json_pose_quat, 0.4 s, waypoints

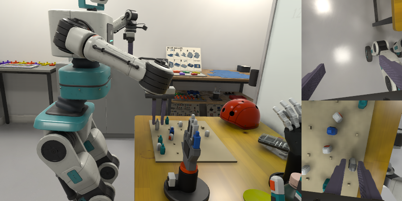R 366 -55 49, 0 0 -100, -100 -2 0, 28. L 220 380 275, 0 0 -100, 0 -100 0, 128. Base. Camera 265 -973 432, 7 95 -29, 100 -5 5
{"right": {"position": [0.366, -0.055, 0.049], "rotation": [0.002, 0.715, -0.700, -0.001], "gripper": 0.028}, "left": {"position": [0.220, 0.380, 0.275], "rotation": [0.000, 1.000, 0.000, 0.000], "gripper": 0.128}, "base": [0.000, 0.000, 0.000]}

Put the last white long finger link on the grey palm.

{"right": {"position": [0.366, -0.055, 0.041], "gripper": 0.000}}
